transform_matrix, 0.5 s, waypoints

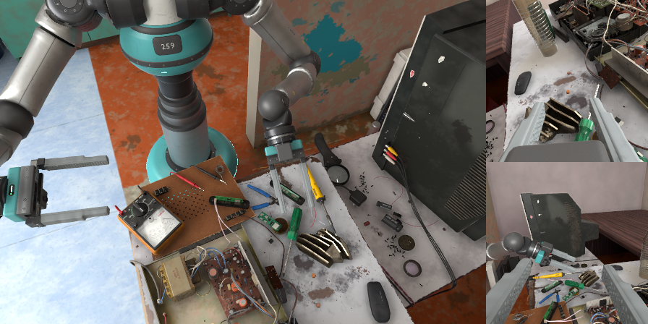R 457 -144 1020, 4 100 -7, 99 -5 -13, 80. L 485 216 840, 89 3 -45, -8 -97 -23, 50. Camera 780 19 1535, -52 13 -84, 22 98 1
right matrix: 0.137 0.990 0.038 0.457 0.064 -0.047 0.997 -0.144 0.988 -0.134 -0.070 1.020; gripper: 0.080
left matrix: 0.447 -0.082 0.890 0.485 -0.242 -0.970 0.032 0.216 0.861 -0.229 -0.454 0.840; gripper: 0.050

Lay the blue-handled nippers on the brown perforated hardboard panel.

right matrix: 0.137 0.990 0.037 0.457 0.064 -0.046 0.997 -0.144 0.988 -0.134 -0.069 1.020
left matrix: 0.714 0.349 0.607 0.462 0.355 -0.928 0.116 0.180 0.604 0.132 -0.786 0.829
